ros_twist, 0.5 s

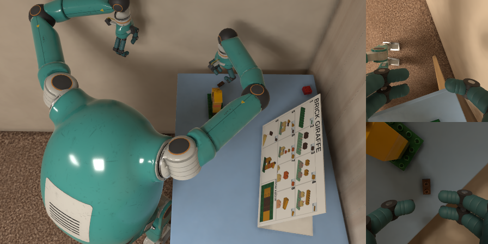R 611 -112 60, 1 2 -100, 31 95 2, 29, tips 0 -24 130, 12 22 131, -12 23 131. L 441 238 201, -1 0 -100, 100 6 -1, 45, tips 0 32 129, 12 -30 130, -12 -30 130. Base. Camera -273 -475 1253, 43 28 -86, 52 -85 -2

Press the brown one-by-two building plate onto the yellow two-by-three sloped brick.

right_twist: {linear: {x: -0.002, y: 0.000, z: -0.103}, angular: {x: 0.00, y: 0.00, z: 0.00}}
right_gripper: {position: 0.029}
right_thumb: {thumb_x: 0.000, thumb_y: 0.000, thumb_z: 0.000}
right_index: {index_x: 0.000, index_y: 0.000, index_z: 0.000}
right_middle: {middle_x: 0.000, middle_y: 0.000, middle_z: 0.000}
left_twist: {linear: {x: 0.000, y: 0.000, z: 0.000}, angular: {x: 0.00, y: 0.00, z: 0.00}}
left_gripper: {position: 0.045}
left_thumb: {thumb_x: 0.000, thumb_y: 0.000, thumb_z: 0.000}
left_index: {index_x: 0.000, index_y: 0.000, index_z: 0.000}
left_middle: {middle_x: 0.000, middle_y: 0.000, middle_z: 0.000}
cmd_vel: {linear: {x: 0.000, y: 0.000}, angular: {z: 0.000}}
